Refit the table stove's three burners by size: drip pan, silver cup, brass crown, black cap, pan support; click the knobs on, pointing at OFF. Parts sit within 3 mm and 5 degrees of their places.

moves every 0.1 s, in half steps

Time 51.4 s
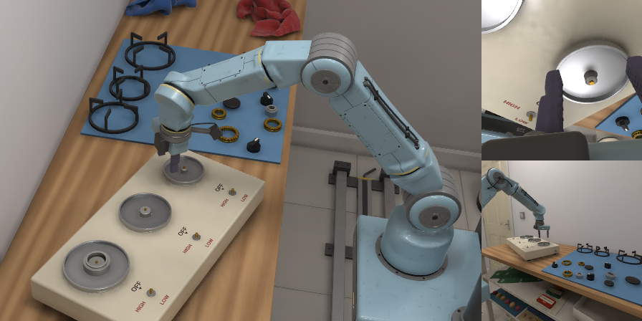C540 R488783577499600500451499587053e558695558

R539510603500512500500
R539510599501512498500
R540510601501512498500
R539512603500512500500
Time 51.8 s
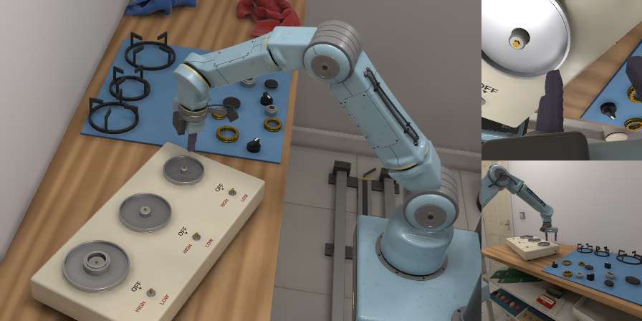C540 R496786600499600500460500592053e561694569

R536512599500512500500
R538512600500512500500
R540512601500512500500
R540514601500512500500
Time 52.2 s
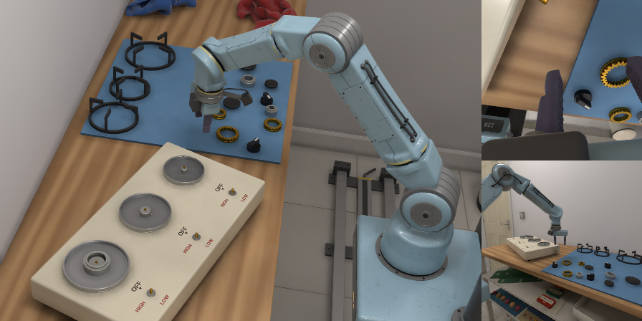C540 R505788622499600500468500595053e562696580

R539514599500512500500
R538512600502512501500
R540514601502512501500
R539514599500510500500e502526553
